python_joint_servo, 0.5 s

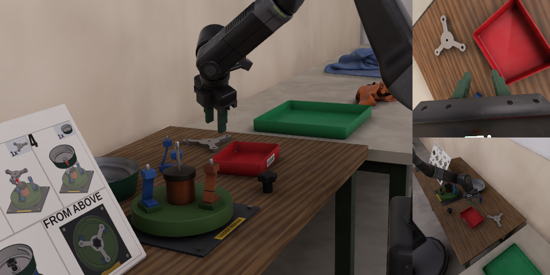R joints 10 39 88 -32 44 -42, 587 -236 115, 16 -40 -90, -77 52 -36, 40. Torso joints 418. Base. Camera 173 1063 465, 31 -91 -27, -95 -31 -6
arm.servo_j([0.182, 0.676, 1.533, -0.552, 0.767, -0.739])
arm.gripper.move(0.040)
torso.move(0.418)
base.move(0.000, 0.000, 0.000)

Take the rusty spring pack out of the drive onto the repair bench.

arm.servo_j([0.132, 0.590, 1.495, -0.160, 0.948, -0.105])
